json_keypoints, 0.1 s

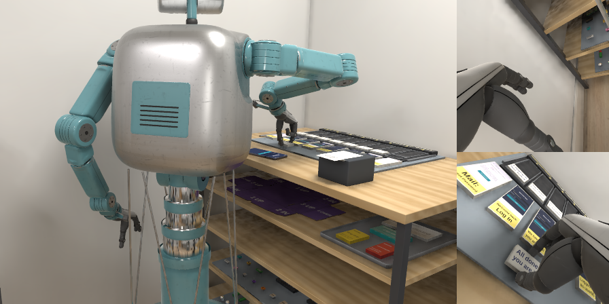R 442 -234 867, 0 0 -100, 79 -61 0, 17, tips 15 25 124, 15 69 125, 6 44 69. L 100 270 532, 14 0 -99, -99 0 -14, 96, tips 15 12 123, 21 -106 124, 4 -106 125. Base. Camera -1183 -568 1200, 92 32 -22, 33 -94 1
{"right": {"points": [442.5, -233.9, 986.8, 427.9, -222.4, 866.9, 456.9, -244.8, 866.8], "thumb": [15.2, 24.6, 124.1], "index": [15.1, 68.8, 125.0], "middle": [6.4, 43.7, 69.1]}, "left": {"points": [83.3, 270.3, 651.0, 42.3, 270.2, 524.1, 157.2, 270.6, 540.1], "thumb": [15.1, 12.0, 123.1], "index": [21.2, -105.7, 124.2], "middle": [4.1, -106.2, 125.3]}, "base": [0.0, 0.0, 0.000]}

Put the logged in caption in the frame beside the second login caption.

{"right": {"points": [440.2, -251.8, 1007.1, 431.7, -244.7, 887.1, 448.9, -258.1, 887.1], "thumb": [16.2, 34.4, 122.1], "index": [16.1, 59.9, 122.8], "middle": [6.3, 43.7, 67.0]}, "left": {"points": [83.1, 270.3, 651.1, 42.1, 270.2, 524.2, 157.0, 270.6, 540.2], "middle": [4.1, -106.1, 125.3]}, "base": [-0.1, 0.0, 0.000]}
